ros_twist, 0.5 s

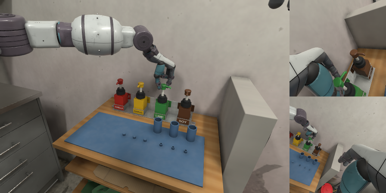R 520 -330 509, 0 0 -100, 100 0 0, 119, tips 21 -14 152, 30 130 154, 6 130 155. L 935 -35 185, 1 -1 -100, -85 53 -1, 13, tips 21 -33 153, 24 -78 155, 9 -54 83. Camera 255 -270 472, 80 40 -44, 46 -89 2

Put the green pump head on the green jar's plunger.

right_twist: {linear: {x: 0.000, y: 0.000, z: 0.000}, angular: {x: 0.00, y: 0.00, z: 0.00}}
right_gripper: {position: 0.119}
right_thumb: {thumb_x: 0.000, thumb_y: 0.000, thumb_z: 0.000}
right_index: {index_x: 0.000, index_y: 0.000, index_z: 0.000}
right_middle: {middle_x: 0.000, middle_y: 0.000, middle_z: 0.000}
left_twist: {linear: {x: -0.001, y: 0.000, z: -0.004}, angular: {x: 0.00, y: 0.00, z: 0.00}}
left_gripper: {position: 0.000}
left_thumb: {thumb_x: 0.001, thumb_y: -0.008, thumb_z: -0.001}
left_index: {index_x: 0.000, index_y: 0.005, index_z: -0.001}
left_middle: {middle_x: 0.000, middle_y: -0.002, middle_z: -0.002}
